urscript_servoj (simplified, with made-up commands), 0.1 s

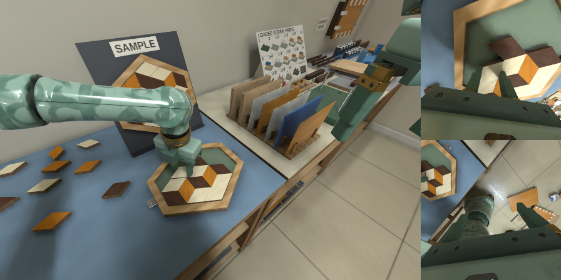R joints 151 59 -94 121 -103 136 -164, 379 -256 280, 0 0 -100, 0 -100 0, 110. L joints 118 19 -107 99 126 -91 76, 512 55 38, 0 1 -100, -46 -89 -1, 37. Torso joints 183. Base. Camera 223 -6 420, 73 -5 -68, -7 -100 0
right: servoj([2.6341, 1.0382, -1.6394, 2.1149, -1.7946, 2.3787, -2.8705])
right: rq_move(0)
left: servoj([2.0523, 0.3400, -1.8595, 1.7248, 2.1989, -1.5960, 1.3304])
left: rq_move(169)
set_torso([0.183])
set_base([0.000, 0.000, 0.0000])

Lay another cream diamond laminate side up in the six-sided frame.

left: servoj([2.0514, 0.3398, -1.8601, 1.7254, 2.1982, -1.5953, 1.3307])
left: rq_move(129)
set_base([0.000, 0.000, 0.0005])
